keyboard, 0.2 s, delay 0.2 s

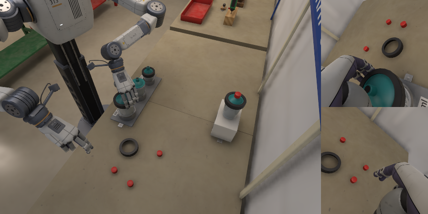R -309 637 346, 0 100 0, 92 0 -40, 96, tips 15 -10 124, 24 104 125, 6 105 126, -9 40 66, -21 39 59. L -174 700 610, -1 100 1, -49 -1 87, 92, tips 15 11 123, 21 -96 126, 4 -96 125, -13 -90 121, -28 -104 102. Base. Camera 1731, 0 78 63, 100 1 0

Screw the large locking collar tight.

L> f3 s1 e13 x15
